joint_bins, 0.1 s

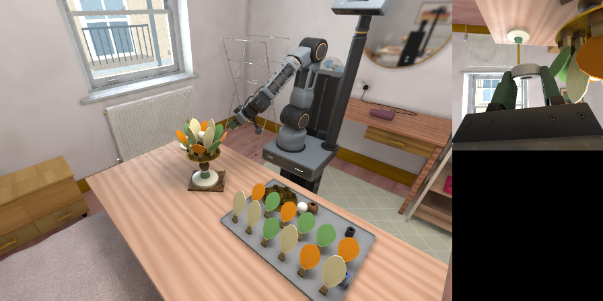R joints 12 -15 142 -57 52 -81, 336 -183 1102, 8 -70 -71, 97 23 -12, 39. Torso joints 533. Base. Camera 1068 467 1573, -61 -58 -54, -69 73 -1

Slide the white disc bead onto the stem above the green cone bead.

144 134 122 125 120 123 91 128 128 128 128
